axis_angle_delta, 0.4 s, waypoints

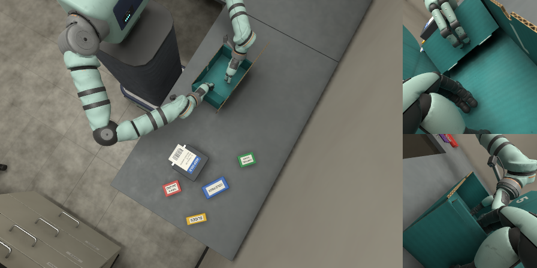R 448 -82 843, 16 25 -96, 15 95 27, 41, tips 12 12 104, 18 65 105, 3 66 105. L 495 53 814, 0 0 -100, -18 98 0, 34, tips 12 -14 104, 18 -59 104, 3 -61 104. Base. Camera 612 -402 1888, -8 14 -99, 87 50 0

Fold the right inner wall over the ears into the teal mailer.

right position: 0.1 -0.3 -1.3; rotation: -0.95 -0.28 -0.10 9.5; gripper: 2.4; thumb: 0.1 1.2 -0.1; index: 0.0 -0.6 0.0; middle: 0.0 -0.4 0.0
left position: -0.1 0.1 -1.6; rotation: -0.99 0.00 -0.15 0.9; gripper: 3.5; thumb: 0.0 -0.1 0.1; index: 0.0 -0.4 0.1; middle: 0.0 -0.2 0.1
